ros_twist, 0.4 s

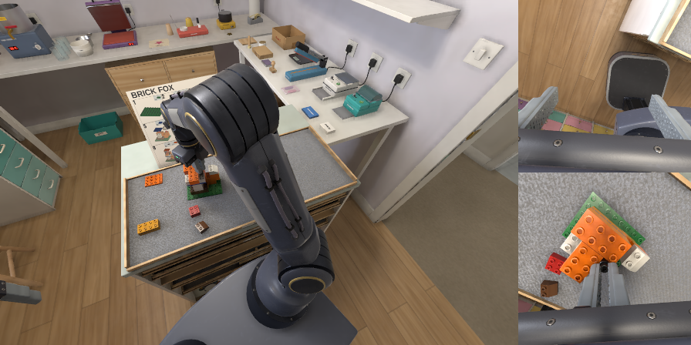R 482 -176 132, 0 0 -100, 31 -95 0, 8. L 328 291 234, 0 0 -100, 0 -100 0, 110. Base. Head -40 52. Camera 29 -48 661, 47 -40 -79, -65 -76 0

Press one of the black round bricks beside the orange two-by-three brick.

right_twist: {linear: {x: 0.000, y: 0.002, z: -0.014}, angular: {x: 0.00, y: 0.00, z: 0.00}}
right_gripper: {position: 0.006}
left_twist: {linear: {x: 0.000, y: 0.000, z: 0.000}, angular: {x: 0.00, y: 0.00, z: 0.00}}
left_gripper: {position: 0.110}
cmd_vel: {linear: {x: 0.000, y: 0.000}, angular: {z: 0.000}}
head: {pan: 0.00, tilt: 0.00}
